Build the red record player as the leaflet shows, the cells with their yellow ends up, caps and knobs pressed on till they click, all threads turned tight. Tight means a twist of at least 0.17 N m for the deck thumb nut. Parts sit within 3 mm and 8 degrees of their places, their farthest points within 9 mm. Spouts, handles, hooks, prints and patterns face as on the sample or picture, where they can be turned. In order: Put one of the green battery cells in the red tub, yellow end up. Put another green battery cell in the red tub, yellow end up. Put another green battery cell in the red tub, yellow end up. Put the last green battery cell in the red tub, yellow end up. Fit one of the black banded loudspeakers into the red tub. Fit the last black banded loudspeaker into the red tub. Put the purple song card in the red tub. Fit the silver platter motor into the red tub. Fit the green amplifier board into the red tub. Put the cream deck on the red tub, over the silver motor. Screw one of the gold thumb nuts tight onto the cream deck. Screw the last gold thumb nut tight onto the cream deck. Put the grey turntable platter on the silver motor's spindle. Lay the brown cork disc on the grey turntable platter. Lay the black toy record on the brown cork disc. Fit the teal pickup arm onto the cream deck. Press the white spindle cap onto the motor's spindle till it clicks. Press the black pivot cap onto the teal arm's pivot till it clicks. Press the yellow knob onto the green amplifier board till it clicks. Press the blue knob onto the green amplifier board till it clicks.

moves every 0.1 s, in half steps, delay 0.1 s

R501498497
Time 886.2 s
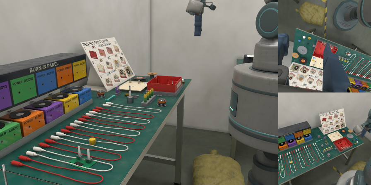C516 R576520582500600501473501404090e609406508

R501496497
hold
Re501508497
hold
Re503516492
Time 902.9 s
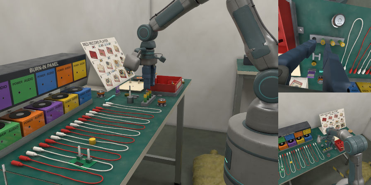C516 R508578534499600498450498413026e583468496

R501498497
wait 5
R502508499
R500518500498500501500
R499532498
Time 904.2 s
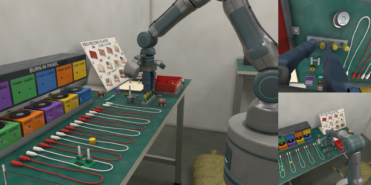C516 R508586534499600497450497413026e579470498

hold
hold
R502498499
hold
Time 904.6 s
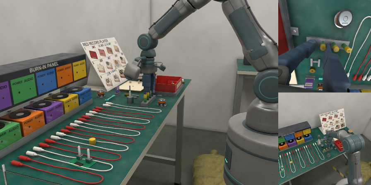C516 R508588535498600497450497413026e579470499

R502498499500500500474
hold
hold
hold
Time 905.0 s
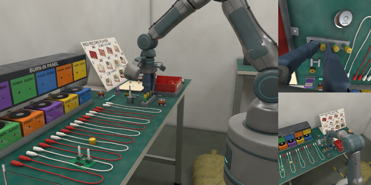C516 R508588535498600497450497413013e579470499

hold
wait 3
R501484497
R501468497
R501448497
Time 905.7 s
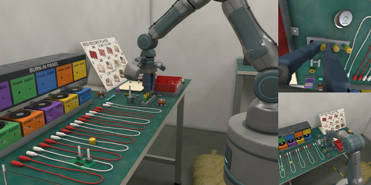C516 R508587535499600497450497413013e579470499

R502434499
R503414503
R510406509
R534426532
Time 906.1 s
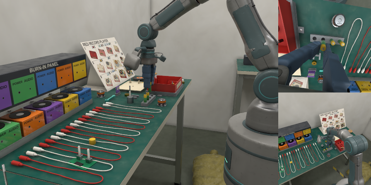C516 R508575535498600497450497413013e584467496

R560458558
R575484575500500500500
R579494578
R579498578
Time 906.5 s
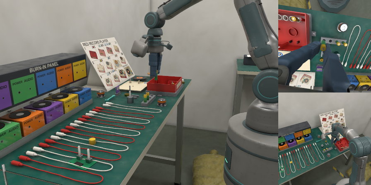C516 R518564545498600497450496413013e592464497

R579500578
R579502578
R575508574
R555530551
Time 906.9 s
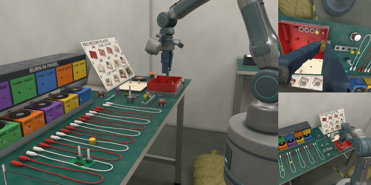C516 R534565561498600497450496413013e598464501

R531552529
R513556510
R505542502
R501526497
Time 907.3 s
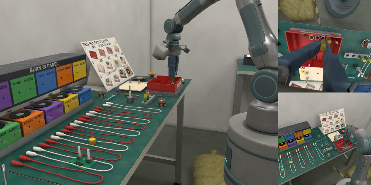C516 R542573569499600497450497413013e597465506

R500516496
hold
R501500497
hold
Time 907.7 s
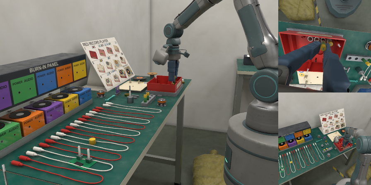C516 R542578569499600497450497413013e596466508

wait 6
R501504497502500499500
R502512499503500497500
R502516499
R502514499
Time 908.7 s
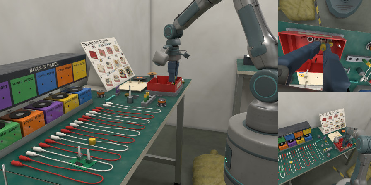C516 R542579569499600498450498413013e596466508

R503512497
R503508497
R501506497
R501506497
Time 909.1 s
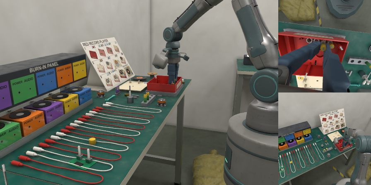C516 R542582569500600498450499413013e595467509

hold
hold
hold
R502502499
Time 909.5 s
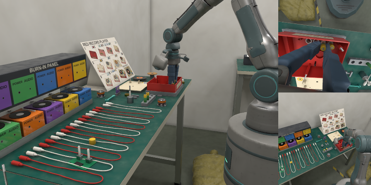C516 R542583569500600499450499413013e594467509

R502508499
R501512497
R499510498
R499506498
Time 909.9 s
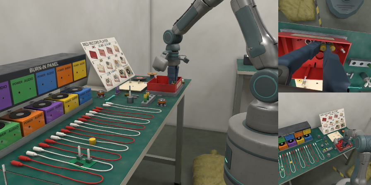C516 R542585569500600498450499413013e594468510

R502504499
hold
hold
hold
R501498497500500500510
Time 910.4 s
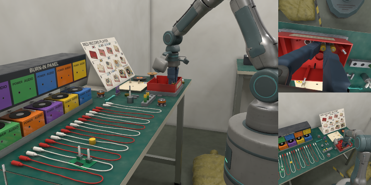C516 R542587569500600499450499413013e593468511

R500498496500500500505
hold
hold
hold
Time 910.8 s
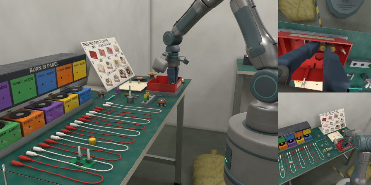C516 R542587569500600498450499413018e593468510

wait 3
R501488497
R501474497
R501452497
R501428497
R486420482
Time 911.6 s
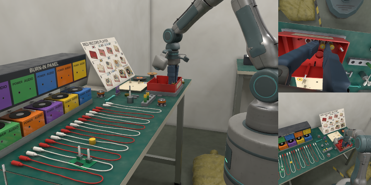C516 R542582569500600498450499413018e595467509

R462434453
R438458426
R428476412
R427490409
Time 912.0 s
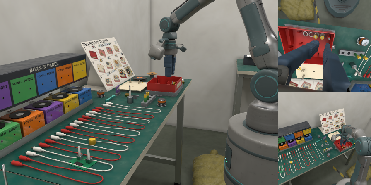C516 R535569561500600499450499413018e596464501

R425496409499500503500
R425500409
R425502409497500503500
R430512416
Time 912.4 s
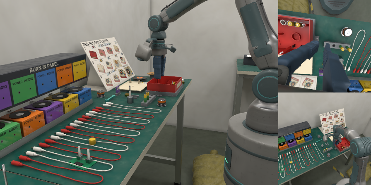C516 R519568543500600499450499413018e592464496

R438524426
R454532445
R474536467
R490532487
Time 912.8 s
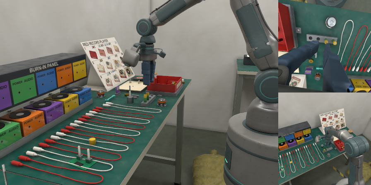C516 R507573528499600498450498413018e585466493

R500524496
R502512499
hold
hold
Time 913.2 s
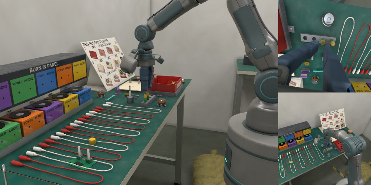C516 R505578526499600498450497413018e582467493

hold
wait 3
R501504497500498500508
R501512497
R499528498
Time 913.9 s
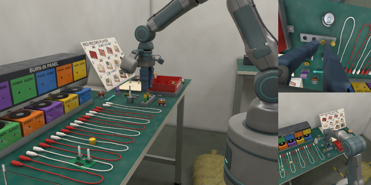C516 R505579526499600497451497413025e582468494

R500538500
R502540499
R504530500
R504516500
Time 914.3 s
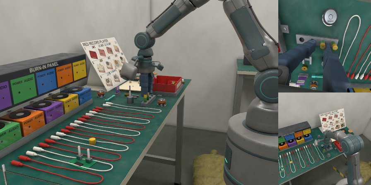C516 R505586526499600497451497413026e579469495

hold
hold
hold
R501496497501500502474
hold
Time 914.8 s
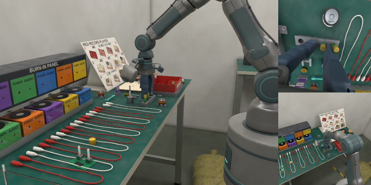C516 R505588527499600497451497413026e578470495

hold
hold
hold
hold
hold
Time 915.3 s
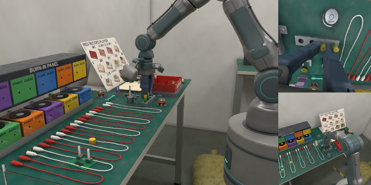C516 R505588526498600498451497413013e578470495

hold
R500484500
R500470500
R502450499
R505434502
R514416514
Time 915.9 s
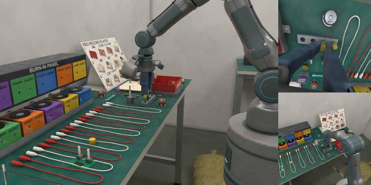C516 R505583527498600498451497413013e580468494

R524410527
R537418545
R550434562
R563458576
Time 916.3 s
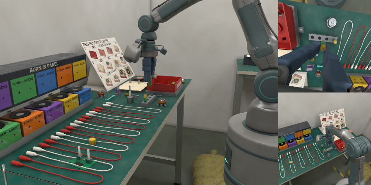C516 R508568530497600498451497413013e589464493

R567478583
R570492584
R570498584
R570502584
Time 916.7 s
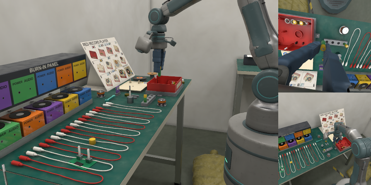C516 R522560548497600497451496413013e595463496

R570506584
R567518581
R563532576
R546550557
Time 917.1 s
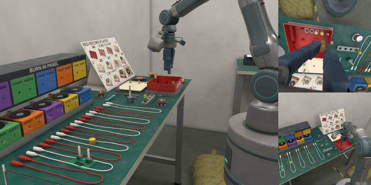C516 R536562565498600497451496413013e598464502

R532558537
R517552517
R509540505
R502526499
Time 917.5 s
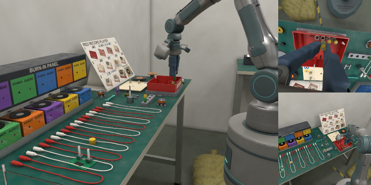C516 R544573575498600497451497413013e597466509

R501516497
R499506498
hold
hold
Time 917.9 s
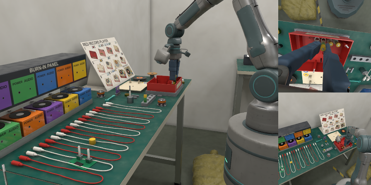C516 R544578575498600498451497413013e596467510

R501496497
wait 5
R503504497502502499500
R503512497
R503516497502500499500
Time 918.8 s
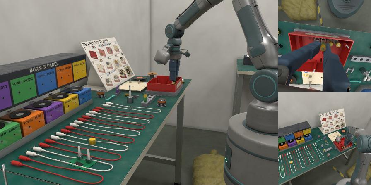C516 R544579575499600498450498413013e596467510

R501514497502500499500
R501510497
R501508497
R501506497
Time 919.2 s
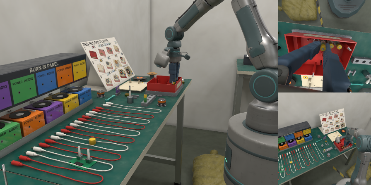C516 R544581575499600499450499413013e595468511

R501506497
hold
hold
hold
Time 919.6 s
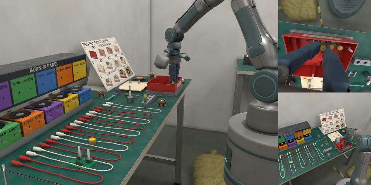C516 R544583575499600499450499413013e595468512

R502504499
R502508499
R501512497
R501510497
R501508497
